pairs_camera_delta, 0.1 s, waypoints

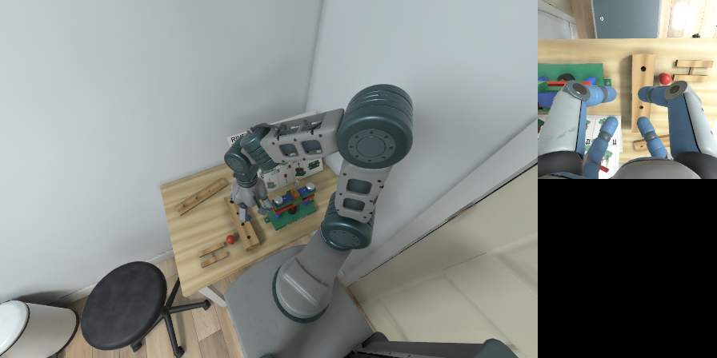R -57 100 698, 2 61 79, -95 -24 21, 50, tips 0 -35 157, 34 0 157, 0 35 157, -34 0 157. Base. Head -28 52. Camera 794, 0 -62 -79

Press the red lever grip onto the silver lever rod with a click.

position x=-27 y=+20 z=+6 rotation rx=-0.4 ry=-1.2 rz=+1.0 index index_x=+0 index_y=+0 index_z=+0 middle middle_x=+0 middle_y=+0 middle_z=+0 ring ring_x=+0 ring_y=+0 ring_z=+0 | base forward=+0 left=+0 turn_left=+0.0 | head pan=+0.1 tilt=+0.0
